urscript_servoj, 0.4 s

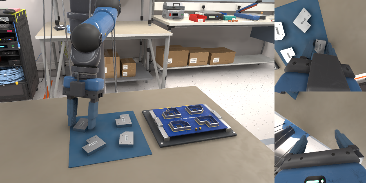R joints -33 29 88 0 -113 131, 521 67 1083, 5 4 -100, 99 -14 5, 94. L joints 14 -5 93 3 -70 -10, 462 300 870, 31 3 -95, 8 -100 0, 47. Torso joints 831. Base. Camera 874 574 1203, -86 -25 -44, -29 96 3
servoj([-0.5685, 0.5095, 1.5296, 0.0060, -1.9734, 2.2787]) # right
rq_move(0) # right
servoj([0.2450, -0.0850, 1.6219, 0.0529, -1.2254, -0.1725]) # left
rq_move(128) # left
set_torso([0.831])
set_base([0.000, 0.000, 0.0000])

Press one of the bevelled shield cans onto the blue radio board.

rq_move(207) # left
